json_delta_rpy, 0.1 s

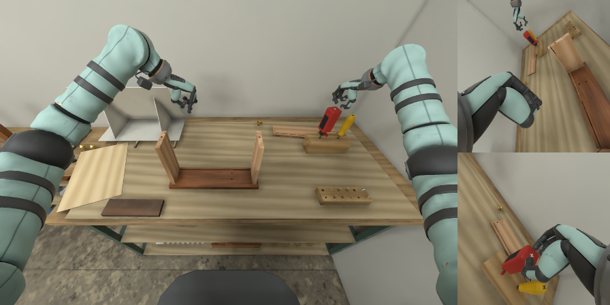R 662 -419 265, -1 0 -100, 98 21 -1, 10, tips 14 24 91, 14 55 92, 6 37 62. L 571 127 305, -2 2 -100, -42 91 2, 0, tips 18 -37 68, 14 -40 105, 5 -36 62. Base. Head 0 42. Camera 121 -2 582, 69 0 -73, 0 -100 0

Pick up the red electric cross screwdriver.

{"right": {"position": {"x": 0.1, "y": -0.8, "z": 0.1}}, "left": {"position": {"x": -0.3, "y": -0.6, "z": 0.3}}, "base": {"forward": 9.3, "left": -6.1, "turn_left": 0.0}}
